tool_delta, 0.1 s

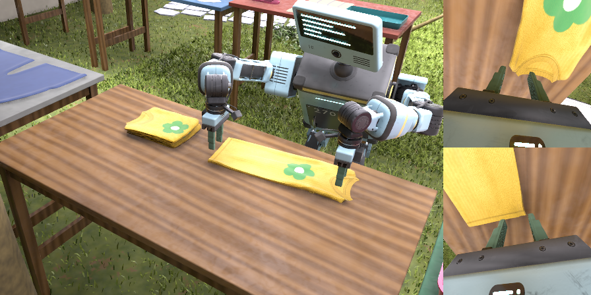R 1 797 1269, 1 100 0, -43 0 -90, 46. L 384 798 1084, -1 100 -1, 43 1 90, 47. Base. Camera 881, 1 54 84, 100 -3 0

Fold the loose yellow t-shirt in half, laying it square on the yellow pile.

R500500498 L500500497
